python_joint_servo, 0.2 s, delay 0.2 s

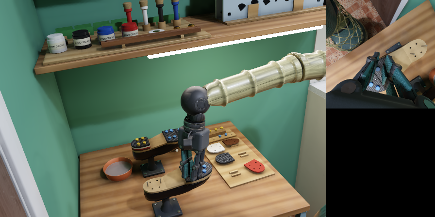R joints 124 11 85 105 -50 -75 -39, 501 228 173, -13 16 -98, 79 61 -1, 18. Torso joints 401. Base. Camera -200 464 792, 86 -20 -46, -28 -96 -10
arm.servo_j([2.156, 0.197, 1.482, 1.832, -0.873, -1.306, -0.676])
arm.gripper.move(0.018)
torso.move(0.401)
base.move(0.000, 0.000, 0.000)

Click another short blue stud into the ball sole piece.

arm.servo_j([2.164, 0.204, 1.488, 1.817, -0.861, -1.324, -0.692])
